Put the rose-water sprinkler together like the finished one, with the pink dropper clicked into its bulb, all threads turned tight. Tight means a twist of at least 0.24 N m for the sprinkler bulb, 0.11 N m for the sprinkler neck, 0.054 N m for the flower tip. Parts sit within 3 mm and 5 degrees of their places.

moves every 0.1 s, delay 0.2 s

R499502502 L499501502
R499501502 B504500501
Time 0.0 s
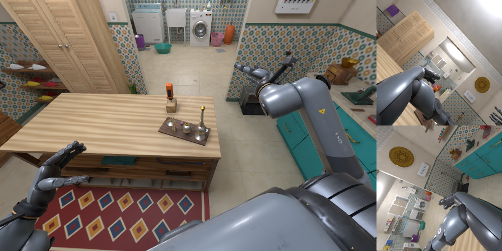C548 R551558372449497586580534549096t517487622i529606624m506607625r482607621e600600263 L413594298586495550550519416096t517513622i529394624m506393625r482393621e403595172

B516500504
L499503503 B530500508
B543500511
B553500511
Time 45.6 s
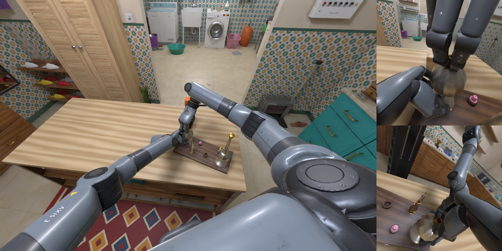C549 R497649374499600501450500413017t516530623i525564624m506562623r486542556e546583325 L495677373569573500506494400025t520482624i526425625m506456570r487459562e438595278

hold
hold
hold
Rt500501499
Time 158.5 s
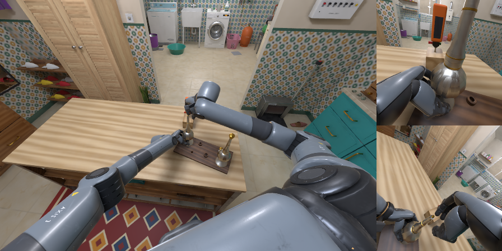C549 R505623377501600500448501586034t516522623i526572624m506572625r487540561e590587304 L496677373569572499506493400024t521481624i526426625m506456569r487458561e440595278

R539531521500469501500
R539533515499469501500
R538534504500472501500
R535535492500476501500
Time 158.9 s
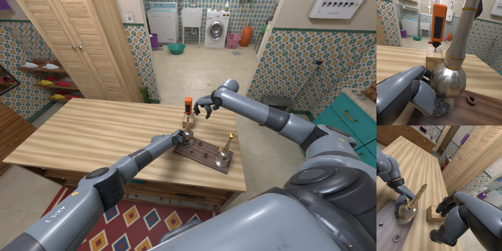C549 R524635385501600500412501547043t516517623i526576624m506577625r487540566e594581304 L496677373569572499506493400024t521482624i526426625m506456569r487458561e440595278

R530534479500481500500
R525533470500485499500
R522531466499486499500
R521530465499487500500
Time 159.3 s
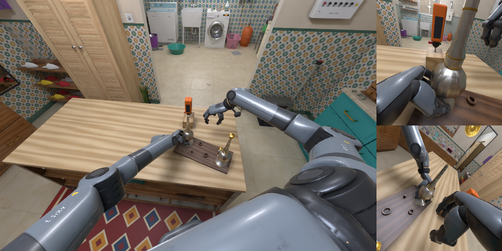C549 R536647378500600501402500521043t516517623i526576624m506577625r487540566e598582297 L496677373569572499506493400025t521482624i526426624m506456569r487458561e440595278

R519530466499488500500
R516530469499489500500
R511528480499493500500
R505525491e501502496
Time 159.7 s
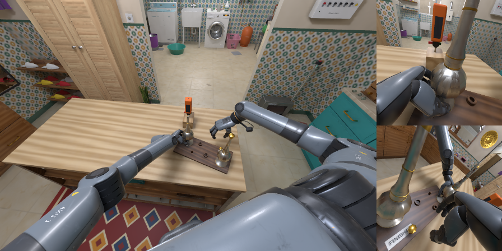C549 R544659362501600500400501501043t516517623i526576624m506577625r487540566e603583289 L495677373569572499506493400025t521482624i526426625m506456569r487458561e440595278

R502516498
hold
R500504503
hold
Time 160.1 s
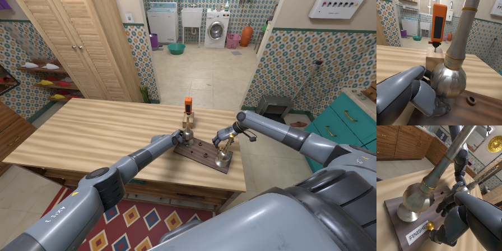C549 R547666357501600500400501497043t516517623i526576624m506577625r487540566e604584288 L496677373569572499506493400025t521482624i526426625m506456569r487458561e440595278

R500504503t501503500i500498500m500497500
R500511502t501505500i500496500m500495500
R501519501m500495500
R502521502t500504500i500496500m500495500
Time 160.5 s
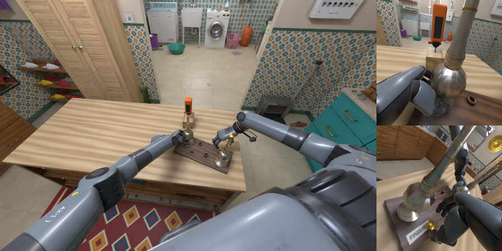C549 R547667357501600500400501497041t517518623i526576624m506575625r487540566e603585288 L496677373569572499506493400025t521482624i526426625m506456569r487458561e440595278

R501520502i500496500m500495500
R500516503t500503500i500496500m500495500
R499512503i500496500m500495500
R499508503t500503500i500496500m500495500
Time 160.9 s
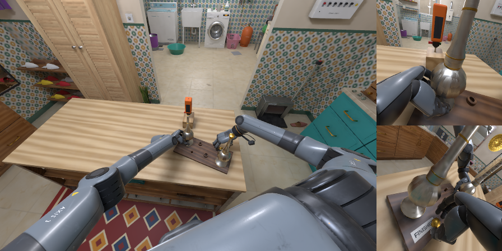C549 R547675356501600500400501497031t517523623i526570624m506569625r487540566e600589288 L496677373569572499506493400025t521482624i526426625m506456569r487458561e440595278

Rt500503500i500496500m500495500
Ri500496500m500495500
Rt500503500i500496500m500495500
Rt500503500i500496500m500495500
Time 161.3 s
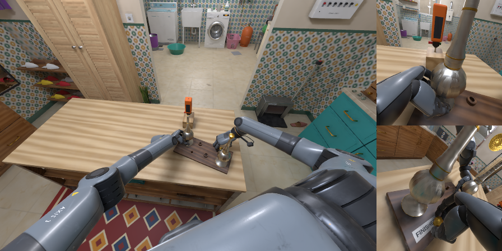C549 R547676356501600500400501497022t517526623i525566624m506563625r487540566e600590288 L496677373569572499506493400025t521482624i526426625m506456569r487458561e440595278

Rt500499500i500496500m500500499
Ri500496500m500501499
Rt500504500i500500499m500497499
Rt500509498i500499499m500495499r500500498
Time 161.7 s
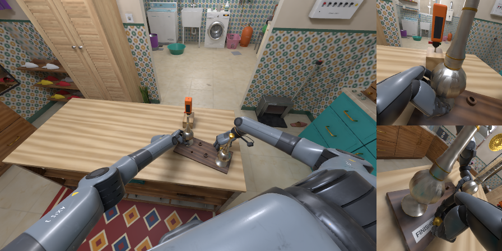C549 R547676356501600500400501497019t517526623i525562625m506560625r487540566e600590288 L496677373569572499506493400025t521482624i526426625m506456569r487458561e440595278

Ri500500499r500500497
R500501503t501509498i500497499m500495498
R500491503t501512497i500495499m500493497r500500497
R499479504t501513497i500494499m500492497r500500497
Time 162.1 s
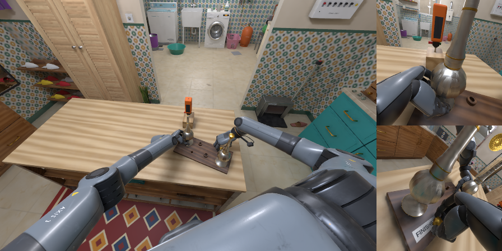C549 R547676356501600500400501497017t517528623i525562624m506560625r487540564e600590288 L496677373569572499506493400025t521482624i526426625m506456569r487458561e440595278

R493469509500499500500
R486462515500498500500t501514497m500492497r500500497
R480459519499497500500i500494498
R477460521499495500500t501514496m500491496r500501497
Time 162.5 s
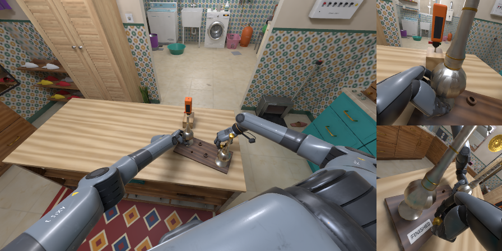C549 R545664358501600501400501496016t517528623i525561624m506559625r487540561e603584289 L495677373569572499506493400025t521482624i526426625m506456569r487458561e439595278

R477460523499495500500
R477461524499495500500
R476461523499495500500r500501499
R475461523500495500500e485489524
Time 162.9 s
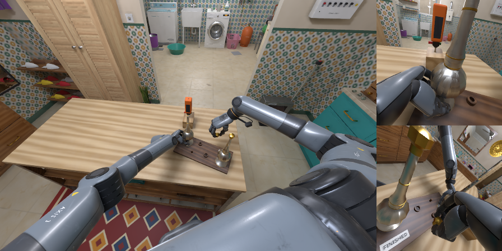C549 R536645366501600500401501490015t517528623i525561624m506559625r487541558e599580298 L496677373569572499506493400025t521482624i526426625m506456569r487458561e440595278

R475462523500496500500
R473463521499496500500
R469465518499495500500
R464469514500496500500
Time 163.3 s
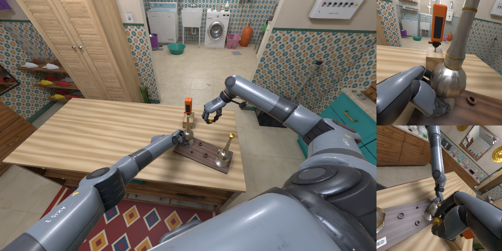C549 R525627375501600500401501483015t517528623i525561624m506559625r487542557e591577309 L496678373569572499506493400025t521482624i526426625m506456569r487458561e440595278

R458475507500497500500
R456483500500497500500
R460492497
R467501496500499501500
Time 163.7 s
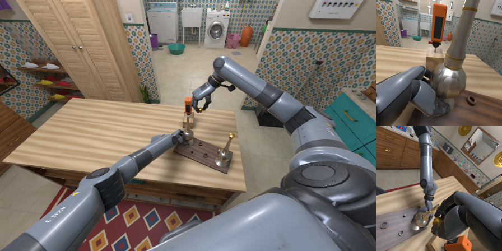C549 R508613378501600500403501477015t517528623i525561624m506559625r487542557e580575318 L496678373569572499506493400025t521482624i526426625m506456569r487458561e440595278

R481509499
R493513502
R500511504499500500500
R501506504
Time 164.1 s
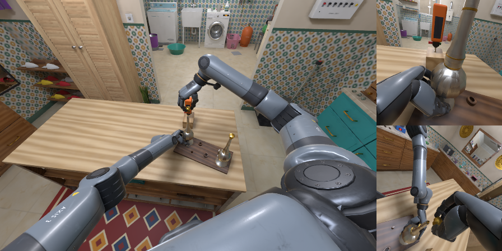C549 R496613376501600501403501476015t517528623i525561624m506559625r487542557e576577320 L496678373569572499506493400025t521482624i526426625m506456569r487458561e440595278

hold
hold
R500504502
R501504500
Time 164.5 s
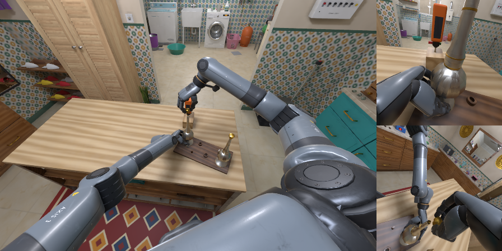C549 R496614376501600500403501476015t517528623i525561624m506559625r487542557e575578320 L496678373569572499506493400025t521482624i526426625m506456569r487458561e440595278

R501503499
R501503498
R501504498
R500504499
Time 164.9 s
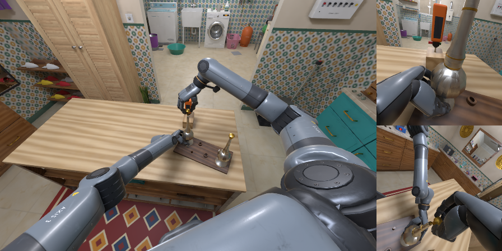C549 R497614374501600500403501476015t517528623i525561624m506559625r487542557e577578319 L496678373569572499506493400025t521482624i526426625m506456569r487458561e440595278

R500505502
hold
R500505504
R500505503
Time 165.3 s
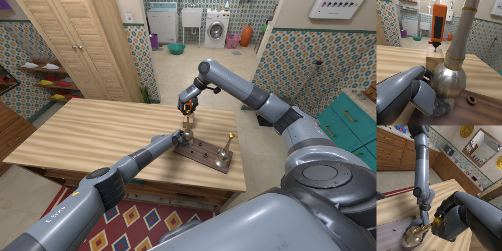C549 R497614373501600500403501476015t517528623i525561624m506559625r487542557e578578318 L496678373569572499506493400025t521482624i526426625m506456569r487458561e440595278

R500505503
R500505504
R499505504
R499505504
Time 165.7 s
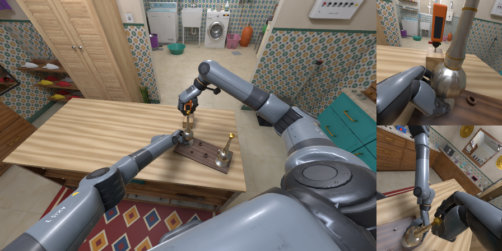C549 R497615373501600500403501476015t517528623i525561624m506559625r487542557e578578318 L496678373569572499506493400025t521482624i526426625m506456569r487458561e440595278

R500505504
R500505503m500490495r500501499
R500505503
R500506504
